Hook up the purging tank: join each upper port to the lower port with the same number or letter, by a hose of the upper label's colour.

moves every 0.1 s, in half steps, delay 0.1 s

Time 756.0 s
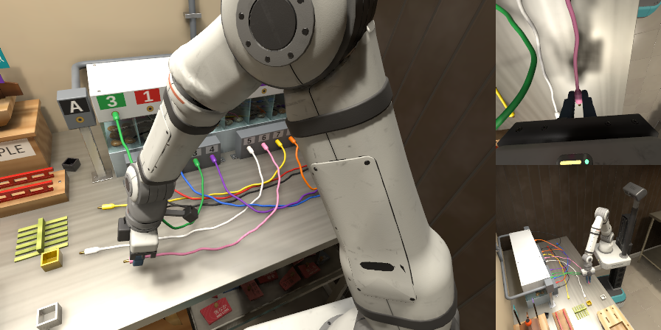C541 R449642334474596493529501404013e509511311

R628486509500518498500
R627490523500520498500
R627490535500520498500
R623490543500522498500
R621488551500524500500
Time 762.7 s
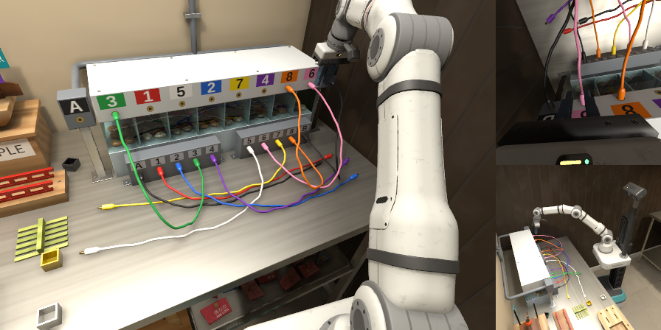C541 R566593465493598521405500469021e562532361

R568490430488556498500
R568500434486558500500
R566512438486560502500
R563530442486560502500
R555552449488558502500
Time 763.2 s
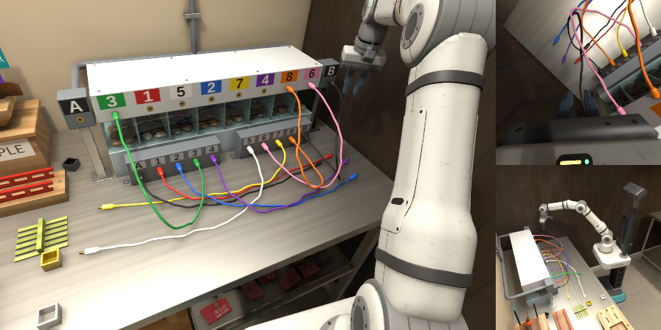C541 R584593447501599510403499523021e567522351

R545574457488556504500
R533594469490548504500
R523612479494536504500
R514620488496522502500
R506624494
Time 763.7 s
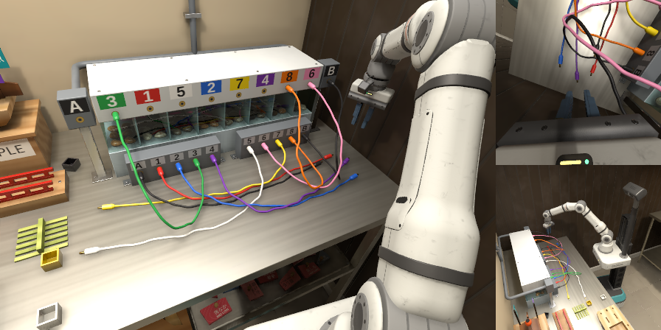C541 R594614439500600502420499560021e573524352

R500614498
R500594500
R500570500
R500548500
R500526500
